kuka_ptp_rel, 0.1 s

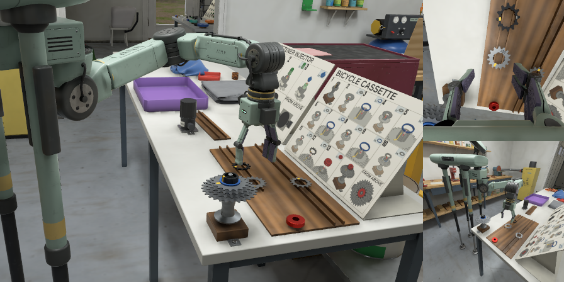R joints -11 101 82 110 -104 -94 8, 544 -326 898, -1 0 -100, 95 -32 -1, 76. Torso joints 618. Base. Camera -237 -908 1322, 68 63 -37, 70 -72 5

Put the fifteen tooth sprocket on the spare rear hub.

PTP_REL {A1 -0.43, A2 -1.11, A3 1.21, A4 -0.04, A5 1.46, A6 0.71, A7 0.71}
